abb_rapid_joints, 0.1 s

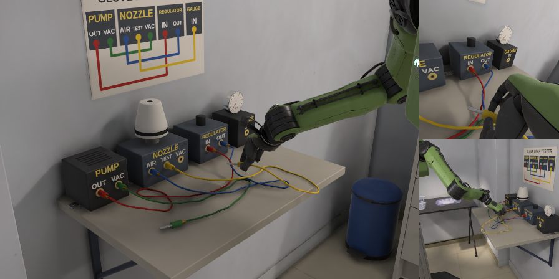R joints -26 51 107 -70 128, 360 -503 56, 41 -3 -91, -3 -100 2, 3, tips 18 34 106, 19 58 108, 7 45 62, -10 43 56. Torso joints 861. Base. Camera 374 576 570, 6 -93 -37, -100 -6 -1
MoveAbsJ [-26.1,51.1,106.7,-70.4,128.0], vmax, fine, tool0;
g_MoveTo 3.0;
Set_thumb [17.9,33.6,106.3];
Set_index [18.8,58.2,107.6];
Set_middle [6.7,44.8,62.2];
Set_ring [-10.0,43.1,55.5];
Set_torso [860.6];
Set_base [0.0,0.0,0.0];

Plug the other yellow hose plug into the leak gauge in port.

MoveAbsJ [-26.5,54.2,100.7,-71.5,135.5], vmax, fine, tool0;
g_MoveTo 0.0;
Set_thumb [18.5,36.9,104.9];
Set_index [19.8,53.0,104.6];
Set_middle [6.7,44.9,62.1];
Set_ring [-9.9,42.3,56.2];
